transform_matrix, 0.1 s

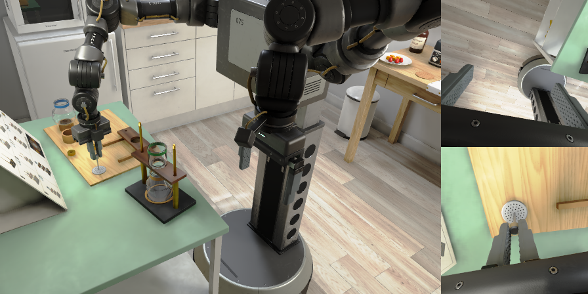R 574 -232 78, 0 0 -100, -99 -15 0, 12. L 472 431 379, 0 0 -100, 0 -100 0, 110. Base. Camera 881 794 820, -52 -64 -57, -79 61 5
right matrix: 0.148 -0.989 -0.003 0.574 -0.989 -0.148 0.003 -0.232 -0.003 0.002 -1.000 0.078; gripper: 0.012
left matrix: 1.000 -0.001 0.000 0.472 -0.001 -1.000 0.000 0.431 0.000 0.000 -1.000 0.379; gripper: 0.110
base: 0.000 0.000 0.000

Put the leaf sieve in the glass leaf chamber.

right matrix: 0.149 -0.989 -0.001 0.574 -0.989 -0.149 0.004 -0.229 -0.004 0.000 -1.000 0.094; gripper: 0.000
left matrix: 1.000 -0.001 0.000 0.472 -0.001 -1.000 0.000 0.431 0.000 0.000 -1.000 0.380
